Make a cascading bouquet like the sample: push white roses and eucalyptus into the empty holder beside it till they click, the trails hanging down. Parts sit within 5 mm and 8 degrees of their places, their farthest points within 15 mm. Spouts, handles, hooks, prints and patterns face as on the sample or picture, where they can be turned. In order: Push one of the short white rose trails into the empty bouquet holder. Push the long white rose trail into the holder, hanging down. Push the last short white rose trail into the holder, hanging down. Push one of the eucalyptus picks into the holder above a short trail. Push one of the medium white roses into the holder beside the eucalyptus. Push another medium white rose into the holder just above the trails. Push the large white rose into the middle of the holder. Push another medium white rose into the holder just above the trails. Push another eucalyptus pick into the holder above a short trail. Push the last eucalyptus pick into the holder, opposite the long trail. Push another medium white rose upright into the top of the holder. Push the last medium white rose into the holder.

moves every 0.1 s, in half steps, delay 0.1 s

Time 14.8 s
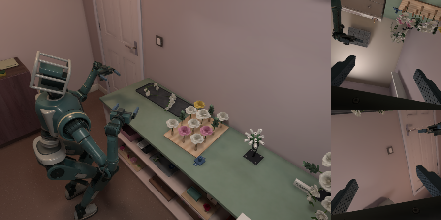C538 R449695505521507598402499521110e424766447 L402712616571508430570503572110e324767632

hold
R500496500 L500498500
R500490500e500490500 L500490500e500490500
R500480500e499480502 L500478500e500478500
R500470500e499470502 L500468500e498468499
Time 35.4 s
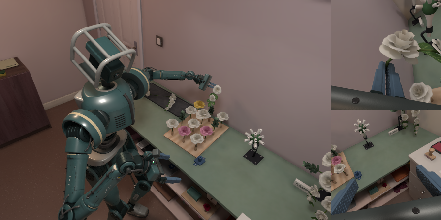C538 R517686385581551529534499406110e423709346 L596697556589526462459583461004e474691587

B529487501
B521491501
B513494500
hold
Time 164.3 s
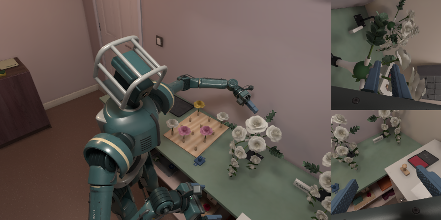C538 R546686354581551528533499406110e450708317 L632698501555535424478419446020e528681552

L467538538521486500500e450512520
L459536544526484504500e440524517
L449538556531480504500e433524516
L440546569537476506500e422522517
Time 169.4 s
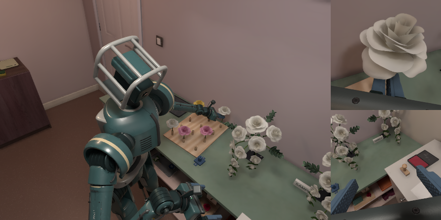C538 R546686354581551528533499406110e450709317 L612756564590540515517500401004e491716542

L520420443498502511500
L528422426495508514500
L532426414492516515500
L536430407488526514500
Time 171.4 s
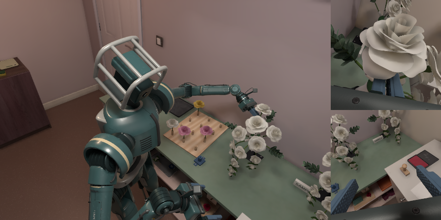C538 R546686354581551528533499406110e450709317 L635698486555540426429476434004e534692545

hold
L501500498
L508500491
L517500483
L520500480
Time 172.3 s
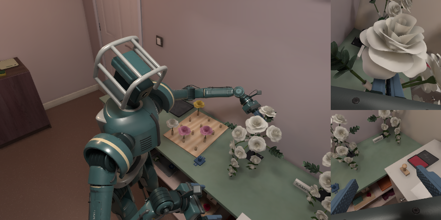C538 R546686354581551528533499406110e450709317 L640698481555539426429476434004e539694540

L498512496
L497518497
L497520497
L495522496
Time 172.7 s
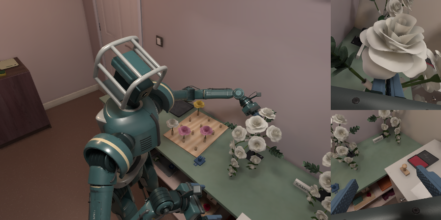C538 R546686354581551528533499406110e450709317 L639701480555539426429476434004e538695540

L495522496
L495524496
L495524496
L494530495
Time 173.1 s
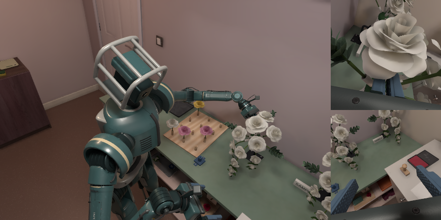C538 R546686354581551528533499406110e450709317 L638706479555538426429476434004e537698539

L492544493502500501500
L492546493
hold
hold
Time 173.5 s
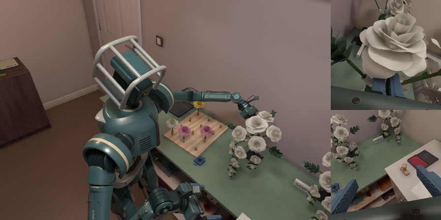C538 R545686353581551528533499406110e450709317 L638706479557537426429477434005e537698539

L495524496502500501500
L500504500502500501516
L500498500500500500500
hold
hold
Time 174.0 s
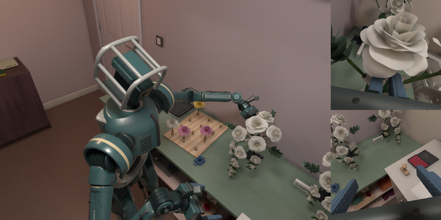C538 R546686354581551528533499406110e450709317 L638706480556538426429476434015e536698540

hold
L502500501
hold
hold
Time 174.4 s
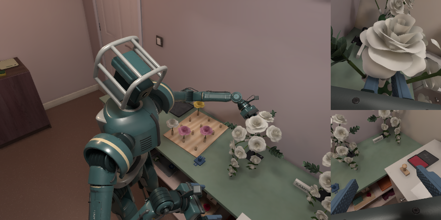C538 R546686354581551528533499406110e450709317 L638705480557537427429477433021e536698540

hold
L490494515e488486516
L477486530
L467480540
L462482544
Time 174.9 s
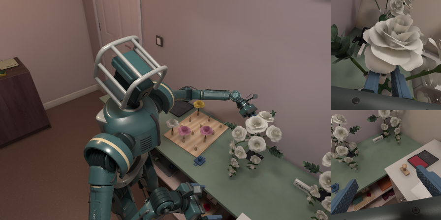C538 R546686354581551528533499406110e450708317 L636704483557537427429477433021e534696543

L455490546
L446500546
L430510553501500498500
L416518562
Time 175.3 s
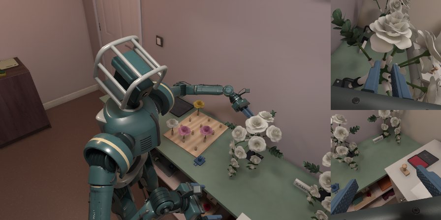C538 R546686354581551528534499406110e450709317 L625702493557537426429477434021e519694551

L405524569503500500500
L401528568503500500500
L398534565504500498500
L399538561
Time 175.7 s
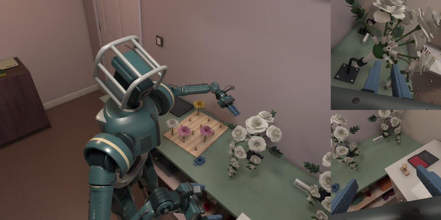C538 R546686354581551528534499406110e450709317 L607706505557538427429479433021e503702552

L398542557501502498500
L396546552501504498500e406526471
L396550550504504498500e407518469
L395552547e412514463
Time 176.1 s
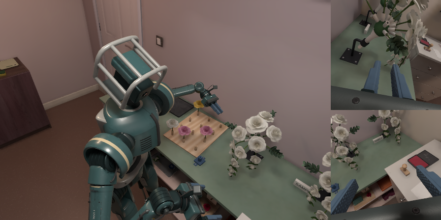C538 R546686354581551528533499406110e450709317 L586714518557539428428482433021e482710546

L397552548503502497500e418512460
L399550552503500497500e425508458
L400548556503498497500e434502461
L401546559504498495500e441496464
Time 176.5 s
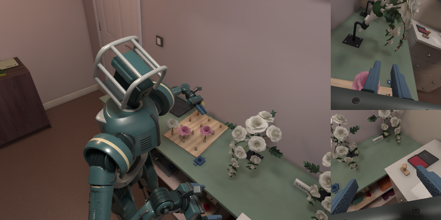C538 R546686354581551528533499406110e450709317 L562725531558541429427486433021e461712536

L404546562504496495500
L405544563504496495500
L405544563505494497500
L404546562505494497500
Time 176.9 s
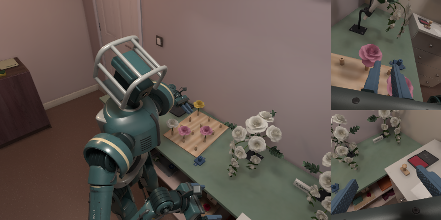C538 R546686354581551528533499406110e450709317 L544733543561541432429490431021e453711531

L405550557507494495500
L404554552505496494500
L406564538505496497500
L411576523505496497500
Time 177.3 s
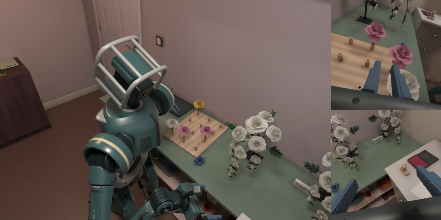C538 R546686354581551528533499406110e450709317 L523743556565541436431496427021e448710527

L426584499505498497500
L443584480504500498500e497512482
L469572468504502498500
L495554466
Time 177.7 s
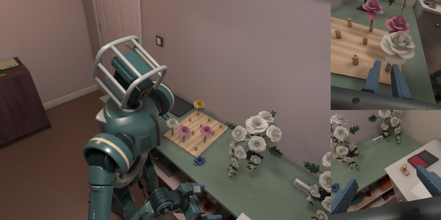C538 R546686354581551528533499406110e450708317 L506762557567541439433500426021e447713523

L512534471
L517518478
L512508486
hold
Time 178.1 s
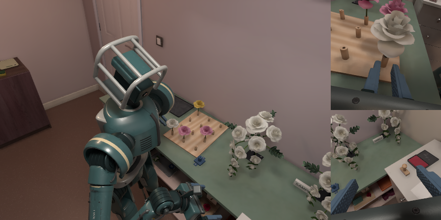C538 R546686354581551528533499406110e450708317 L508769551567542439432501426021e448716519

hold
hold
L509502492
L519506485
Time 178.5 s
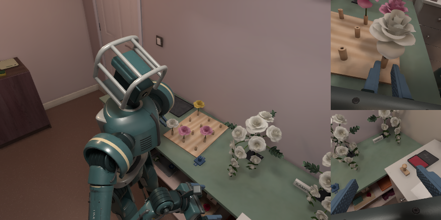C538 R546686354581551528533499406110e450708317 L509769550567542439432501426021e448716519

L528508474
L532510472
L531510471
L528508474
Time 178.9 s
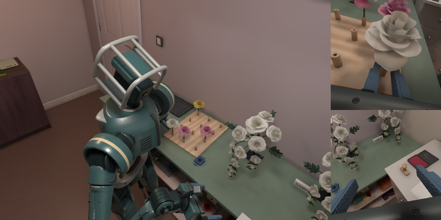C538 R546686354581551528533499406110e450708317 L515771545567542439432501426021e448719516

L523506480
L515506486
L508502494
L503500497
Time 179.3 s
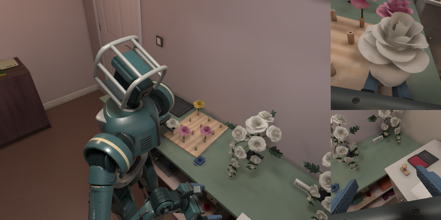C538 R546686354581551528533499406110e450708317 L519772541567542439432501426021e449720514

hold
L500500500500500500480
hold
hold
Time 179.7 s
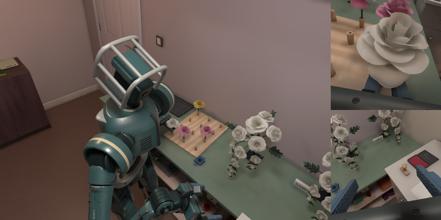C538 R546686354581551528533499406110e450708317 L519772541567542439432501426010e449720514

hold
hold
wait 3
L500482500
L500462500
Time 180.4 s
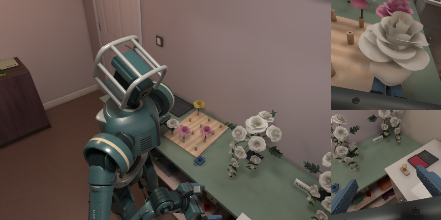C538 R546686354581551528533499406110e450708317 L519772541567542439432501426004e448720513

L499446502
L500438500
L504430498500502500500
L514424496501506498500
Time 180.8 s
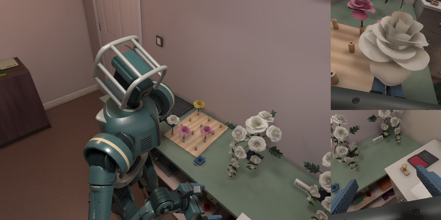C538 R546686354581551528533499406110e450708317 L519760541567542439432501426004e443716513

L536414492505514497500
L560404486511522494500
L572406481511528494500e523482562
L579412479511530494500
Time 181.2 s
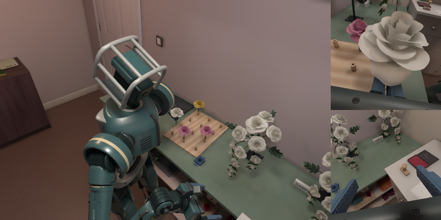C538 R546686354581551528533499406110e450709317 L528741538560544434424507436004e445712521

L584420477512530495500
L588424476512530495500
L593430472512530495500
L596436469510532495500
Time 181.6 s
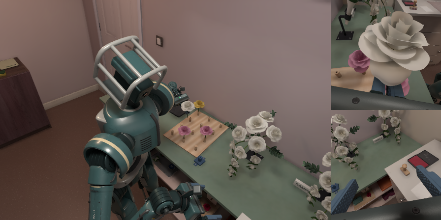C538 R546686354581551528533499406110e450709317 L546724532545549426412514456004e459709538

L599444469508532497500e613472575
L603448468504534495500e624464568
L604454466500534494500e633462552
L607458466495534490500e637458537
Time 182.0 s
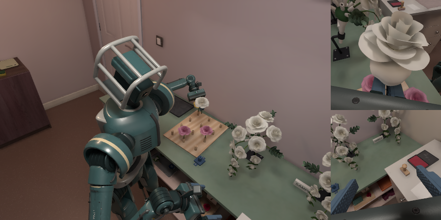C538 R546686354581551528533499406110e450709317 L567713525527551418404518480004e486702552

L608464461486532485500e632460519
L609472454479526482500e624464504
L603482452474516478500e603476492
L596490451470508477500e587492480
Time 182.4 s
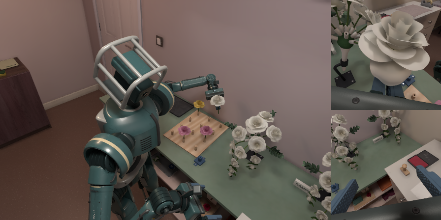C538 R546686354581551528533499406110e450709317 L590706516512540409404527499004e512694554

L593496446466500475500e578516465
L591500441463496473500e573532452
L583504435464496474500e568544440
L570506429470494479500e558548437
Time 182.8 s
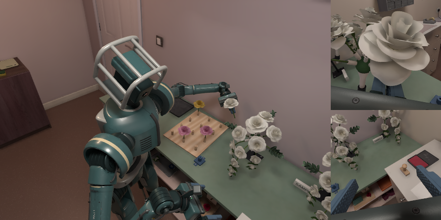C538 R546686354581551528533499406110e450709317 L607704507515517403409541493004e524697548

L552504431478496486500e540540445
L529504446
L510502467
L502502486
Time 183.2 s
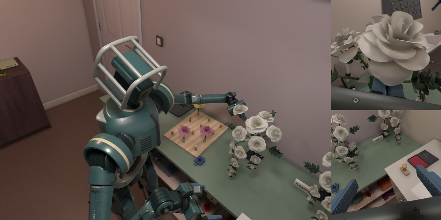C538 R546686354581551528533499406110e450709317 L618705493518499402414549484004e534704537

hold
hold
hold
hold
L501494487
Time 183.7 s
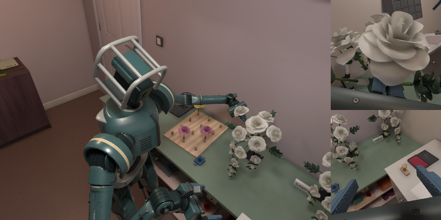C538 R546686354581551528533499406110e450709317 L618705492518499402414549484004e534705537

L500490476
L499490470
L500490473
L501494480498498499500
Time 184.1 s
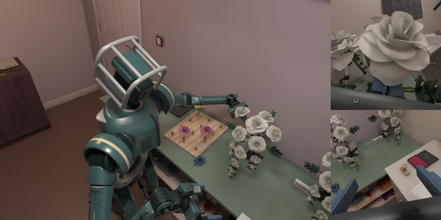C538 R546686354581551528533499406110e450709317 L618703487518499402414549484004e533706536

L501498487
L504504493
L507510495
L510516495
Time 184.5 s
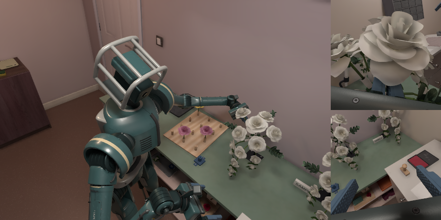C538 R546686354581551528533499406110e450709317 L618703485519498402415549483004e533707536

L512518492
L512518492502500501500
L511516494
L511516494
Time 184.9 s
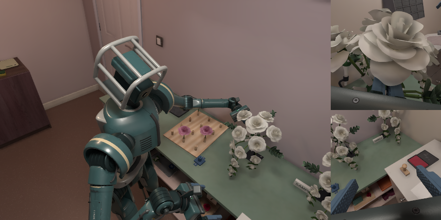C538 R546686354581551528533499406110e450709317 L621707484519498402415549483004e536707533

L511518494
L512520492
L515522492
L515524492
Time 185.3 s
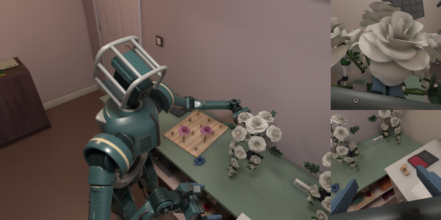C538 R545685354581551528533499406110e450709317 L622709483518497402415549483004e538708530

hold
hold
hold
L507512495502498501500
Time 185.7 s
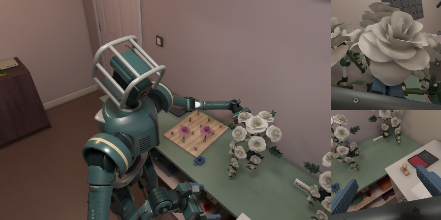C538 R545685354581551528533499406110e450709317 L622709483517497402415549483004e539708529

L500500500500500500516
L499498502
hold
hold
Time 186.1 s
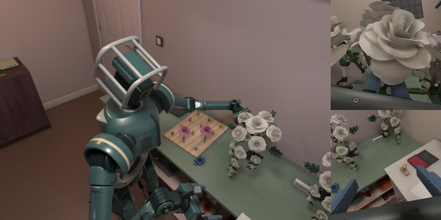C538 R546686354581551528533499406110e450709317 L622709483517497402415549483020e539708530

hold
hold
L497500519500500500515
L493500539e496486517
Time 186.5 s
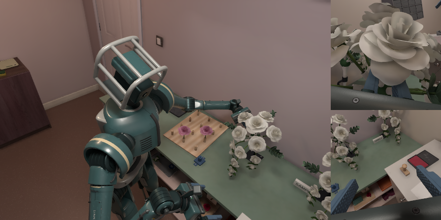C538 R546686354581551528533499406110e450709317 L622709483517497402415549483022e538708530

L488502556
L485502566
L478498568
L469490566
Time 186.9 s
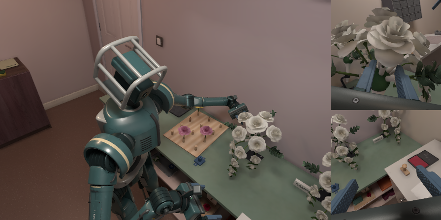C538 R546686354581551528533499406110e450709317 L619709498517497402415549483035e536704535

L463486561
L458484557
L458482548
L460482542e466500521
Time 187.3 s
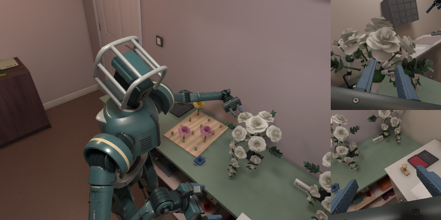C538 R546686354581551528533499406110e450709317 L610705510517497402415549484035e529702542

L467486532e473502513
L475490523e478498513
L487494512
L496498505
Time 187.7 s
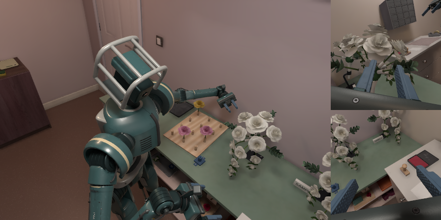C538 R546686354581551528533499406110e450709317 L605703515517497402415549484035e525702545

hold
hold
hold
hold
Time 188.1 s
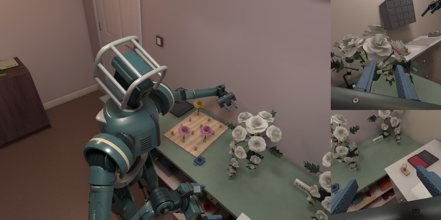C538 R546686354581551528533499406110e450709317 L605703515517497401415549484035e525702545

hold
hold
hold
hold
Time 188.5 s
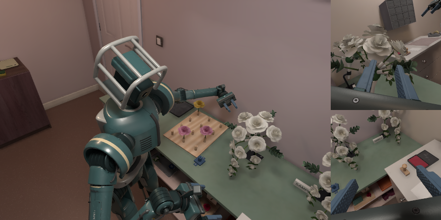C538 R546686354581551528533499406110e450709317 L605703515517497401415549484035e525702545

hold
hold
hold
hold
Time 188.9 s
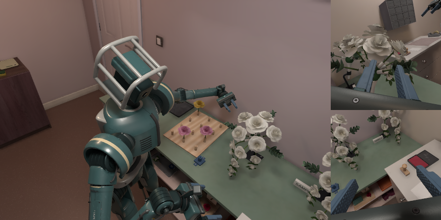C538 R546686354581551528533499406110e450709317 L605703515517497401415549484035e525702545

done
